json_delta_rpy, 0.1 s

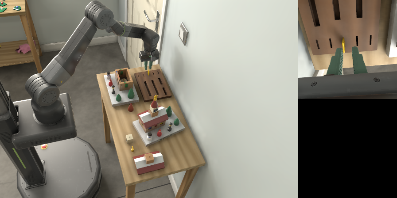R 656 216 85, 0 0 -100, -100 1 0, 17. Base. Camera 210 -938 1273, 24 59 -77, 95 -30 7

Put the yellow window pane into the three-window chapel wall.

{"arm": {"position": {"x": 0.8, "y": 0.1, "z": -0.9}}}
